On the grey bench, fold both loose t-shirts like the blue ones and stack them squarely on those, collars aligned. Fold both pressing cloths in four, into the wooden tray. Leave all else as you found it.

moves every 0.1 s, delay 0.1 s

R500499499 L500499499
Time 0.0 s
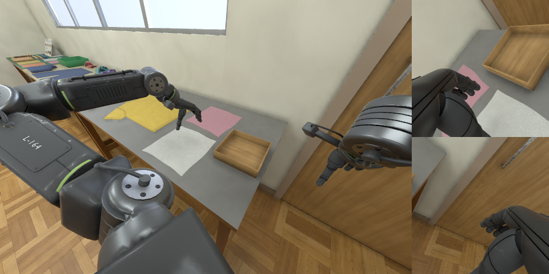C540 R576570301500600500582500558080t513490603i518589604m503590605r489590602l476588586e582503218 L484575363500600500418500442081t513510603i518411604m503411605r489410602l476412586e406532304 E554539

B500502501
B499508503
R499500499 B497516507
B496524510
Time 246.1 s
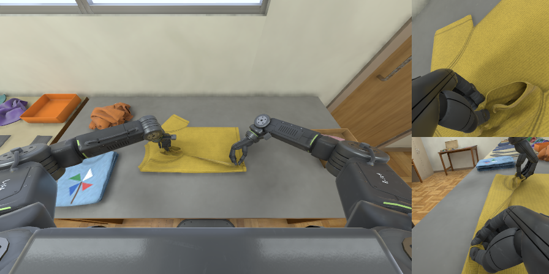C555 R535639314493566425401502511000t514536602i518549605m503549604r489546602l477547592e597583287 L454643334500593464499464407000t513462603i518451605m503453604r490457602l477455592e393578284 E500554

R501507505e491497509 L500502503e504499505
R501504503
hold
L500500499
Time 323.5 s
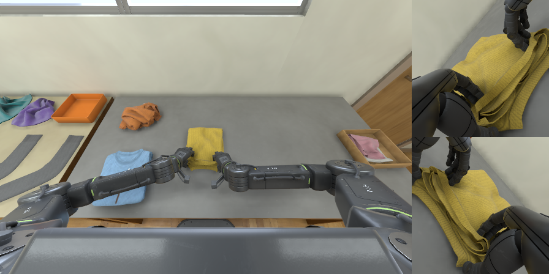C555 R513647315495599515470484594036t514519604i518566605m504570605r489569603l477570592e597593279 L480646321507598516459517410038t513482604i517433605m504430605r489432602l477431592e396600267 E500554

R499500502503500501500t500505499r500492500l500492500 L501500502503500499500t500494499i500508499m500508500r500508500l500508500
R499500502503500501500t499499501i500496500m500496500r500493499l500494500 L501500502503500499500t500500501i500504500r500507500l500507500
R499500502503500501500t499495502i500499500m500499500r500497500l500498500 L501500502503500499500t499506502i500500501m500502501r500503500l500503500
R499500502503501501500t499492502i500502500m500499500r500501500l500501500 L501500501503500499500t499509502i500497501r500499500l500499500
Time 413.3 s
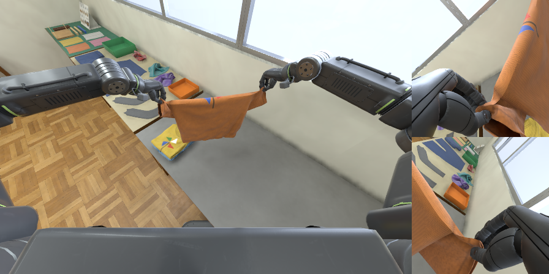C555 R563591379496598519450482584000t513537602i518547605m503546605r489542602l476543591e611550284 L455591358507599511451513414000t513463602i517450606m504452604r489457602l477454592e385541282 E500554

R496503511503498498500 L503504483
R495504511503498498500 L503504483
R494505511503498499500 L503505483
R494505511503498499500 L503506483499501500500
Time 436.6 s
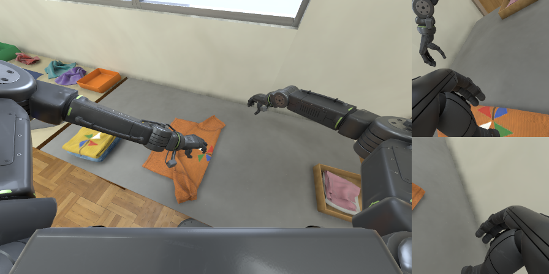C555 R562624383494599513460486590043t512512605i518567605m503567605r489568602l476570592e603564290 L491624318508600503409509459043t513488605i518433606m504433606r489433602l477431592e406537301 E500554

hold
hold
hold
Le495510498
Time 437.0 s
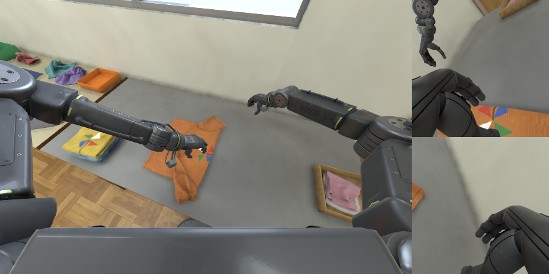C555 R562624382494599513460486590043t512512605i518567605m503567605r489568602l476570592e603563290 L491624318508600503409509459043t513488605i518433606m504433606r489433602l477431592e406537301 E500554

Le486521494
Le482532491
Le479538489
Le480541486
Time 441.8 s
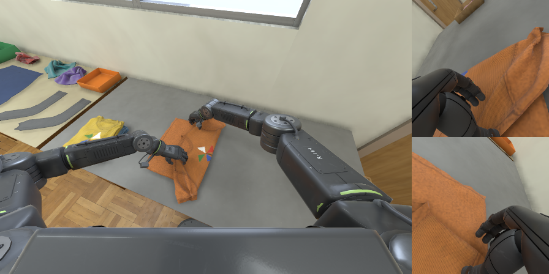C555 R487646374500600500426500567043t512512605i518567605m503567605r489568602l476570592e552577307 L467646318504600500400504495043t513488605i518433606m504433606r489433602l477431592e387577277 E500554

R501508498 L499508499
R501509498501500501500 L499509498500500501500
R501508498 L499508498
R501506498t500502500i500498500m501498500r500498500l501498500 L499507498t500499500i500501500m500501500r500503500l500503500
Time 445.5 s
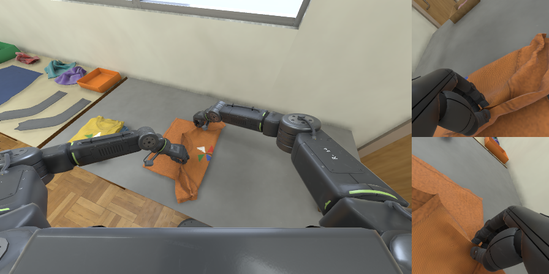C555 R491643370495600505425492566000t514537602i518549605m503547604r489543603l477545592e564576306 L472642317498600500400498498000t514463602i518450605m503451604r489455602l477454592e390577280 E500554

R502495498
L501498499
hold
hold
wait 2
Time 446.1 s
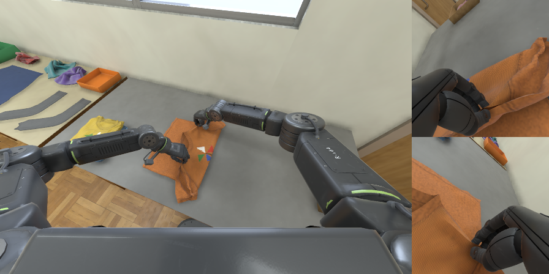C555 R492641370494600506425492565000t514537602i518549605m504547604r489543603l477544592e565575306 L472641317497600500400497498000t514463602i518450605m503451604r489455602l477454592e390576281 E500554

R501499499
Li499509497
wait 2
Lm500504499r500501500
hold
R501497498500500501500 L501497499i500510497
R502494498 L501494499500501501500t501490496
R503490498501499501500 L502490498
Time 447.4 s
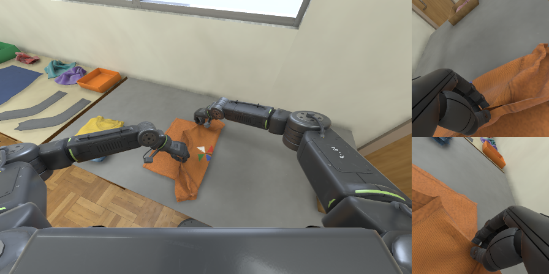C555 R492637370493600507424490564000t514537602i518549605m504547604r489543603l477544592e568574306 L473637317495600500400495500000t514463602i517451605m503452605r489457602l477455592e390574282 E500554

R506482497501498501500 L506483497500502502500t501489495i500511496m500505498r500501500l500501500
R507482496501498502500 L507482496500502502500i499511496
R508482496501498502500e512490500 L507482496500502502500e504491509
R509482496501497502500 L508482495500503502500t500488495
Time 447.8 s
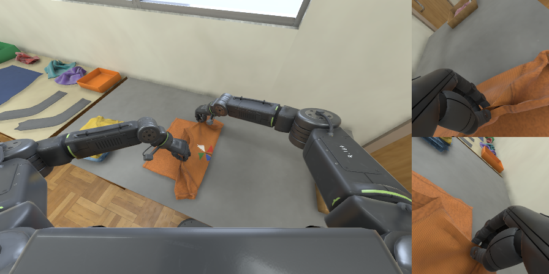C555 R494631370491599508423488563000t514537602i518549605m504547604r489543603l477544592e571571306 L474631316493600501400493502000t514463602i518451606m504453605r489457602l477456592e390573283 E500554

R510482496 L509483495500503503500
R511483495501497501500 L511484495500503503500
R512483495501497502500 L512484494500503503500
R514484494501497502500 L514485493500503503500
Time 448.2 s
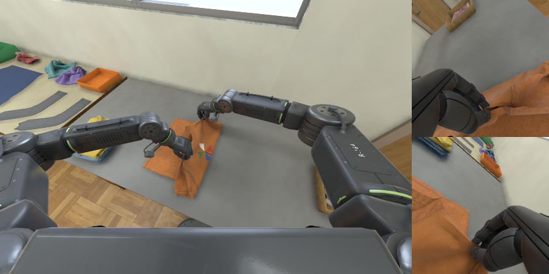C555 R498625368489599509421486560000t514537602i518549605m504547604r489543603l477544592e578567305 L477625314489599501401489506000t514463603i517451606m503453605r489458602l477456592e392569287 E500554

R517484493501497502500 L516485492500503503500
R519485492501496502500 L519485492500503503500
R521485491501496503500 L521485491500504504500
R524486490502496503500 L523486490500504504500
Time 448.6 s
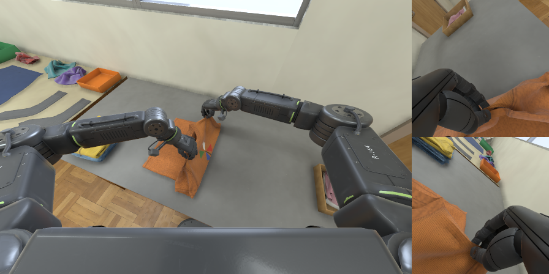C555 R503620366486599510419483556000t514537602i518549605m504547604r489543603l477544592e585566303 L483620312486599501401486509000t514463603i517451606m503453605r489458602l477456592e397568292 E500554

R525487490502496503500 L524488489500504504500
R526489489502496503500 L525489489501504503500
R526491489501496503500 L525491489501504503500
R527494489501496503500 L525494489501504504500
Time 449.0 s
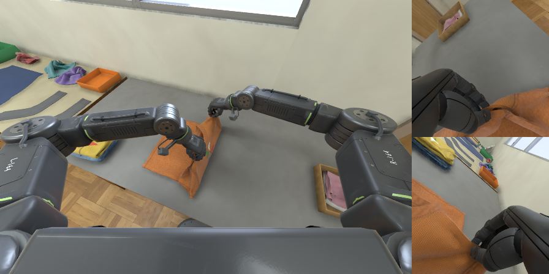C555 R510616364483598512418479553000t514537602i518549605m504547604r489543603l477544592e591565299 L490617309482598502403482513000t514463603i517451606m503453605r489458602l477456592e402568296 E500554

R527497489501496503500e521500485 L525497489501504504500
R526500490502496503500 L525501489501504505500
R526503490502496504500 L526503489501504505500
R526506489502496504500 L526506488501504505500e533498516
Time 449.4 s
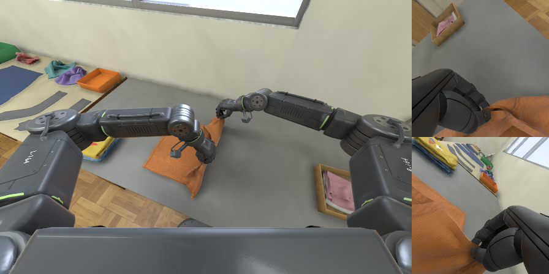C555 R520616360478597513416475548000t514537602i518549605m504547604r489543603l477544592e600566292 L499617306476597505405476518000t514463603i517451606m503453605r489458602l477456592e414568303 E500554

R527508489502496504500 L526507488501504504500e534491516
R527510489502496504500 L526509489501504505500e534488516
R526511489502496504500 L525510489501503505500
R525512490502496504500 L524511489501503505500
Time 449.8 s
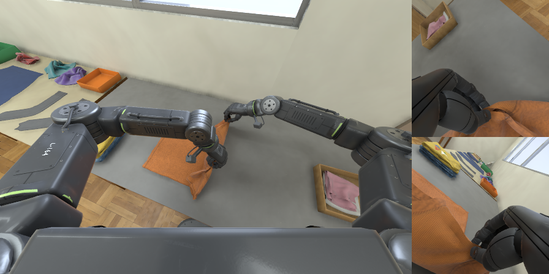C555 R528618357474596514415470544000t514537602i518549605m504547604r489543603l477544592e605569287 L506619303472596506407471521000t514463603i517451606m503453605r489458602l477456592e422566307 E500554

R524512491502496504500 L522511489501504504500
R522512491502497504500 L521512490501504504500e532496507
R520513491502497504500 L520513491502503504500e531492507
R519515491501497503500 L519514492502503503500e530495505
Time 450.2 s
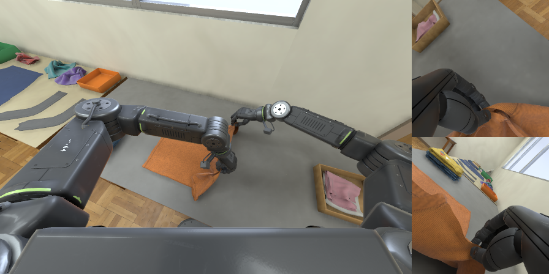C555 R535623354469594515415465540000t514537602i518549605m504547604r489543603l477544592e608573281 L514623300467594509409466525000t514463603i517451606m503453605r489458602l477456592e433566310 E500554

R519517492501497503500 L517516492502502503500
R518518493501498503500 L516517492501502503500
R516519493502498503500 L515518492501502503500
R516519493502498503500 L515518492501503503500
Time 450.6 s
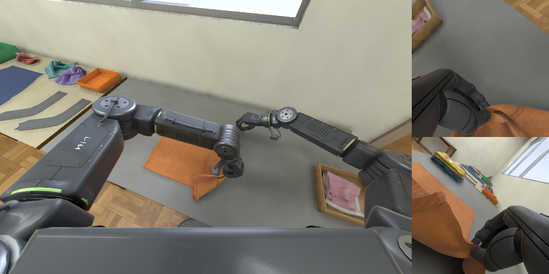C555 R542628352465592515415462536000t514537602i518549605m504547604r489543603l477544592e610577276 L519629297463592511412461526000t514463603i517451606m503453605r489458602l477456592e442565312 E500554

R515519493501498503500 L514518492501503503500
R514518494501498503500 L513518493501503503500
R514517494501498503500 L513517494501502502500
R513516494501498502500 L512516494501502502500
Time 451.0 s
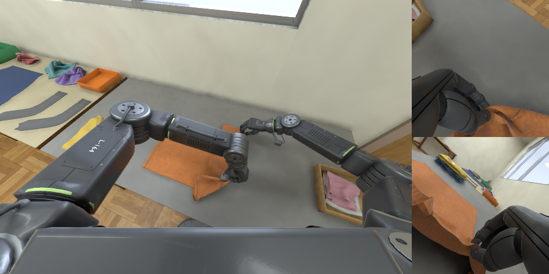C555 R547634350461591516416458534000t514537602i518549605m504547604r489543603l477544592e610582273 L524635295460591513414458529000t514463603i517451606m503453605r489458602l477456592e450568311 E500554

R512516494501498502500 L512515494e516518493
R511515494 L511515494501502501500e513522491
R510514495501499501500 L510514495501501501500e512524490
R510513495501499501500 L509513494501502501500e511520491
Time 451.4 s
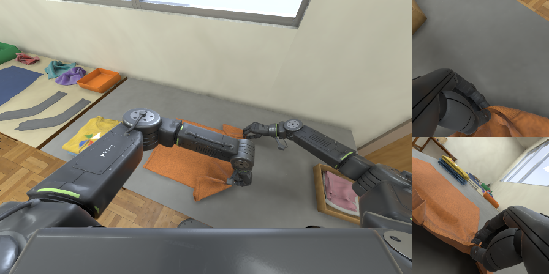C555 R551640349458590516416455532000t514538602i518549605m504547604r489543603l477544592e609585271 L528640294458590514416456530000t514463603i517451606m503453605r489458602l477456592e456573309 E500554

R510513496501499501500 L508512494501501501500e511518491
R509512496501498501500 L508511495501501501500e510517491
R507510496 L507511495501501501500e509514492
R506510496 L506510496e508515492
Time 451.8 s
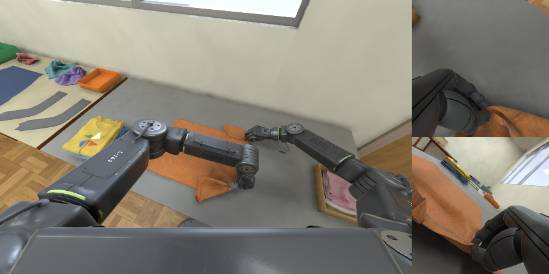C555 R555645347457589516416454529000t514538602i518549605m504547604r489543603l477544592e608588270 L532645292457589516417454531000t514463603i517451606m503453605r489458602l477456592e460581305 E500554

R506509496500499501500 L505509496501501500500e507514492
R505506497 L504506497e505512493
hold
L501501499
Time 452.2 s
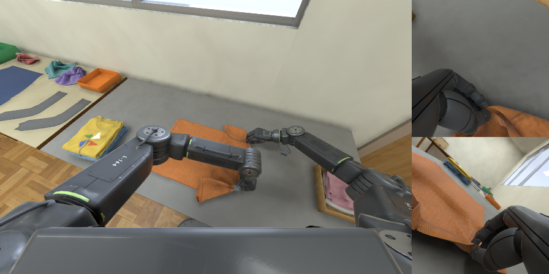C555 R556647347455588516417453529000t514538602i518549605m504547604r489543603l477544592e607590269 L533647291457588517417453532000t514463603i517451606m503453605r489458602l477456592e461585303 E500554

R499500499
L499500499500500500500
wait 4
R498498499 L498499500
hold
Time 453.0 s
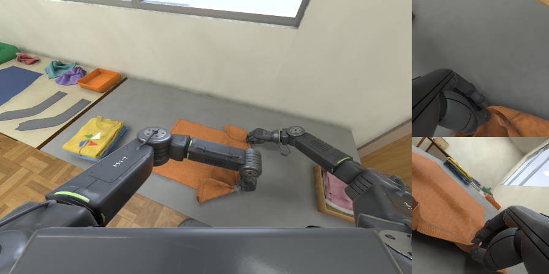C555 R556648347456588515417453529000t514538602i518549605m504547604r489543603l477544592e607590269 L533648291457588517417453532000t514463603i517451606m503453605r489458602l477456592e461585303 E500554

hold
hold
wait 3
R500500499499500495500t501509496i499491497m500497499l500501500 L500500498498500495500t500490496i500510497m500504498e493510496
R501500499497500490500t500502499i499495498m499500500r500503500l500504500 L501500498497500491500t500497499i500505498m500501499r500496500l499496500e485517493
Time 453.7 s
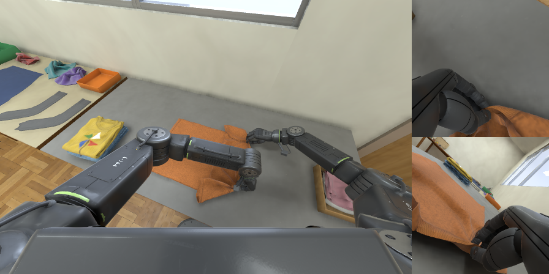C555 R556648347456589515416454529000t514537602i518549605m504547604r489543603l477544592e607589270 L533648292457589516417454532000t514463603i518451606m503453605r489458602l477456592e461586303 E500554

R502500499496500486500t499492502i500502500m500505501r500509500l499508500 L502501498495500487500t499508501i500498499m500496499r500493500l499493500e480514496
R502500498495500485500t499491503i500502500m500504501r500507499l500506500 L501501498495500485500t499508502i500499500m500498500r500493500l500494500e479506500
R502499498495500485500t499485502i500508500m500508500r500509500l500507500 L502501498494500485500t499514501i500492500m500492500r500490500l500492500
R502499498495500484500t500494501i500503500m500502500r500503500l501504500 L502500498494500484500t499507501i500496501m500497501r500495500
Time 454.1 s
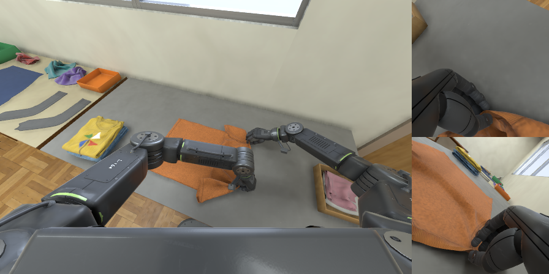C555 R557648346469594511411467531007t513530604i518550605m503551605r489550602l476551592e609586271 L534648291470595512412467534007t513470604i518450605m503450605r489451602l477450592e456589302 E500554

R502499498495500484500t500492500i500506500m500506500r500507500l500507500e503481512 L502500498494500484500t500508500i500493500m500493500r500492500l500493500
R502498498495500484500t500499500i500501500m500502500r500502500l500503500 L502499498495500484500t500502500i500498500m500498500r500497500l500496500
R502498498495500485500t500494500i500506500m500506500r500507500l500507500 L501499498495500485500t500506500i500494500m500494500r500494500l500493500
R502498498495500485500t500498500i500501500m500502500r500502500l500502500 L502499499495500485500t500502500i500498500m500498500r500498500l500497500
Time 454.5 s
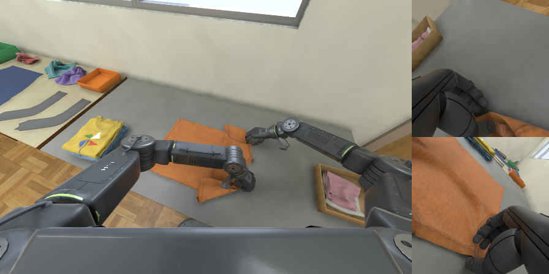C555 R559648346487599505406486532020t513523605i518556605m503556605r489556602l477557592e610580274 L536648290487599505408486536021t513477604i518444605m503444605r489443602l477443592e448591301 E500554

R502498499495501485500t500494500i500506500m500506500r500506500l500507500 L502499499494500485500t500506500i500494500m500494500r500494500l500494500
R502498499495500485500 L502499498494500485500
R504498498496500489500t500496500 L504499497496500489500
R507498496 L506500496
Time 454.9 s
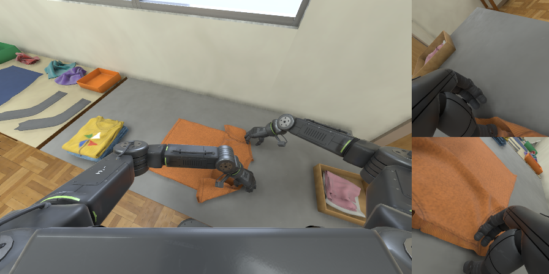C555 R560648345503600499406503533031t512517605i518562605m503562605r489562602l476564592e610576278 L538648290503600499407504536032t513483604i518438605m503438605r489437602l476436592e442595298 E500554

R508498495 L509500495
R510499495 L510500495
R510499495 L510500495
R509499495t500499500i500501500m500501500r500501500 L509498495t500502500i500499500m500499500r500499500l500498500
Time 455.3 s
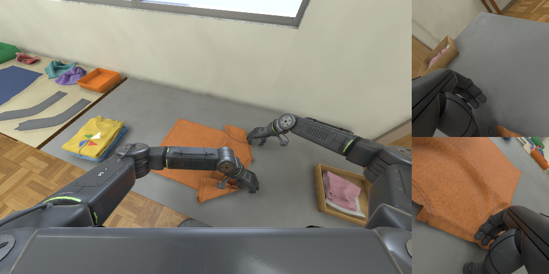C555 R564648344506600498406507533033t512516605i518562605m503562605r489563602l476565592e611574277 L541648289507600498407507536034t513484604i518437605m503437605r489437602l476436592e444597297 E500554

R505495496 L507490496
R503491498t500498500i500501500m500501500r500502500l500501500 L505482497t500503500i500498500m500498500r500498500l500497500
R501487499i500501500m500501500 L503475498i500498500m500498500r500498500
R501485499i500502500m500502500l500502500 L502472498t500502500i500497500m500498500r500497500l500498500e502486509
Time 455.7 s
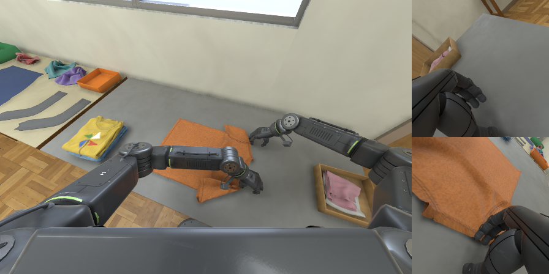C555 R566646343506600498406507533036t512515605i518563605m503563605r489564602l476565592e612573276 L543645288507600498407507536038t512486604i518436606m503436605r489435602l476433592e446596297 E500554

R500484498 L501472498t500502500i500497500m500497500l500498500
R500483498t500498500i500502500m500502500r500502500l500502500 L500474498t500502500r500498500
R500483498 L499480498500497500500r500498500l501498500
R500483499t500498500i500502500m500502500l500502500 L499485499500494500500
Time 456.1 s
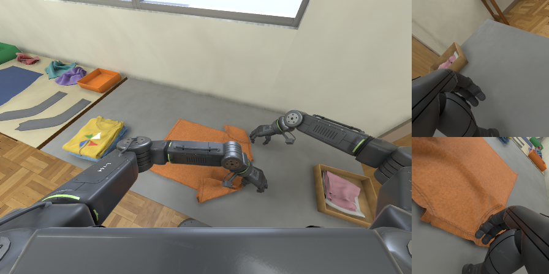C555 R566641343506600498406507533040t512513605i518566605m503566605r489566602l476568592e613571275 L544636287507600498407507535043t512488604i518433605m503433605r489433602l477431592e446592301 E500554

R500483499m500501500 L497490500500491500500
R501484499t501498500i500502500m500502500r501502500l501502500 L495492501500489500500t500501500i500499500
R501486498m500501500 L493492502500488500500
R501488498500501500500r500501500 L491492503500487500500
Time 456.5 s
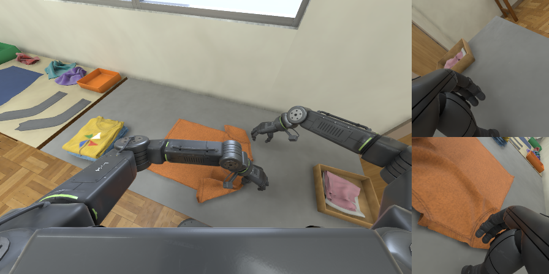C555 R567636343506600498406507533043t513512605i518567605m503568605r490568602l477570592e615569274 L543633288507600498403507524044t512489604i518432605m503432605r489432602l477430592e444592300 E500554

R501490498501503500500 L489493504500487500500
R501491499501505501500 L486493504500487500500m500499500
R501491499501506501500 L484493506500487500500
R502491499501507501500 L481493507500486500500
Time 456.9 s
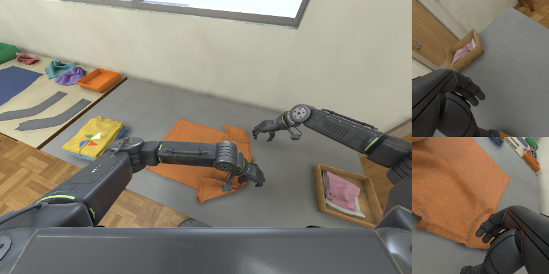C555 R567633343506600498407506537044t513511605i518568605m503568605r489568602l477570592e616568272 L539630290507600499401507510045t512489604i518432605m503432605r489432602l477430592e439593299 E500554

R501491498501507501500 L478494508500486500500
R501492498501507501500t500499500m500501500r500501500 L475494510500486500500
R502492498501507501500 L472494511500486500500
R502492499501507502500 L470494512500485501500
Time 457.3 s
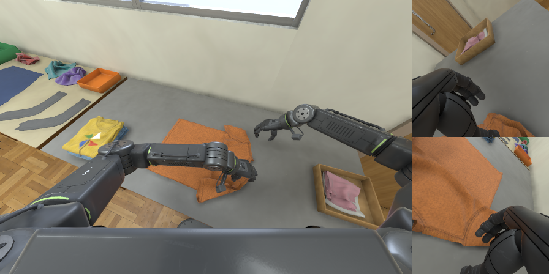C555 R568631342505600499410505544045t513511605i518568605m503568605r489568602l477570592e618566270 L531628293507600500400507493045t512489604i518432605m503432605r489432602l477430592e431594297 E500554

R502493499501507502500 L467495513500485501500
R502493499501507502500i500501500l500501500 L464495515500485501500t500501500r500499500l500499500
R502493499501507501500 L461496516500486500500
R502493499501508501500 L459496517500486500500
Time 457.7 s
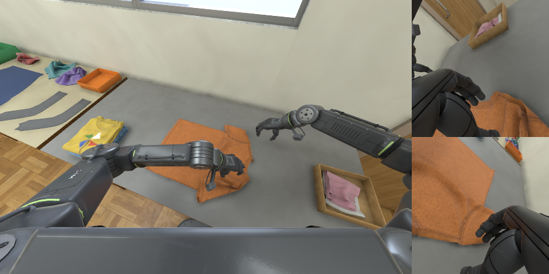C555 R569629343502600500414502551045t513510605i518568605m503568605r489569602l477571592e619565268 L520627298506600501403506476045t512490604i518432605m503432605r489431602l477429592e420594294 E500554

R503494499501507501500 L456496518500486500500
R503494499501507501500 L454496519500485501500i500499500
R503495499501507501500 L452497520500485501500e459485483
R502495499501507501500 L450497521500486501500
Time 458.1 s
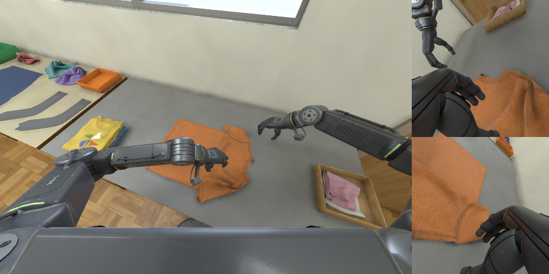C555 R570627343501600501418501558045t513510605i518569605m503568605r489569602l477571592e620564266 L508626304506600502407506463046t512490604i518432605m503432605r489431602l477429592e411592290 E500554

R502495499501507502500 L448497522500486500500
R503495499501507501500t500499500r500501500 L447497523500486500500m500499500
R503496499501507501500 L446498523500487500500
R503496499501507501500 L445498524500487501500
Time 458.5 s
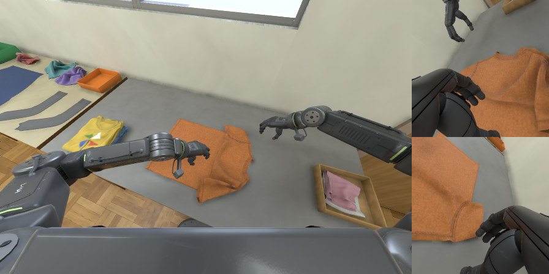C555 R571626343500600502423499564046t513510605i518569605m503568605r489569602l477571592e621563264 L491625312506600503415506448046t512490604i518431605m503431605r489431602l477429592e397586283 E500554

R503497499501506501500 L444499524500487501500
R503497499501506501500i500501500m500501500 L444499524500487501500
R503497499501506501500 L444499524500488500500
R503497499501506501500 L444499523500488500500t500501500
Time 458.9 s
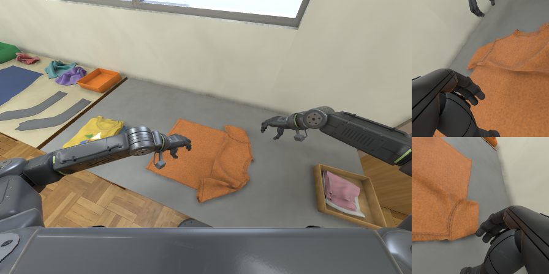C555 R573625343499600503429497570047t513510605i518569605m503569605r489570602l477571592e622562262 L471625322505600503424506435047t512490604i518431605m503431605r489431602l477429592e384577272 E500554

R503498499500505501500 L445499523500489500500
R503498500501505501500 L446499523500489501500
R503499500501505501500 L447499522500490501500
R503499500501505501500l500501500 L449499522501490501500
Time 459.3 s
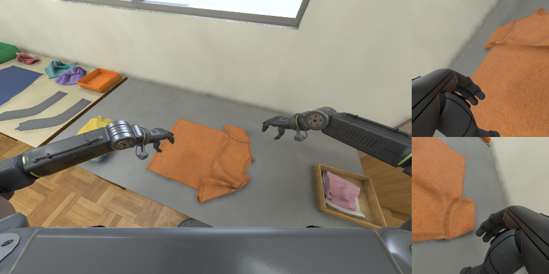C555 R574624343498600503433496574047t513510605i518569605m503569605r489570602l477571592e623562261 L455624329504600503432505427047t512491604i518431605m503431605r489431602l477429592e379572266 E500554

R503499499500505501500 L451499521501491500500
R502499499500504501500 L456499519501491500500
R501499499 L469499513
hold
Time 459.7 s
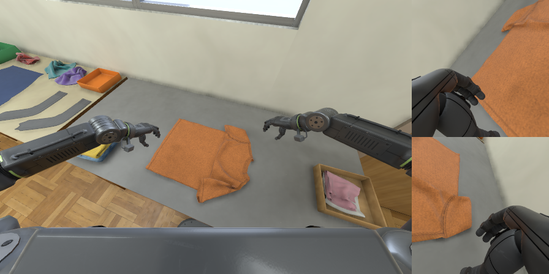C555 R574624343497600504437495577047t513510605i518569605m503569605r489570602l477572592e623562260 L440624336504600504440506420047t512491604i518431605m503431605r489431602l477429592e375567261 E500554

L494499501500499501500
hold
hold
hold
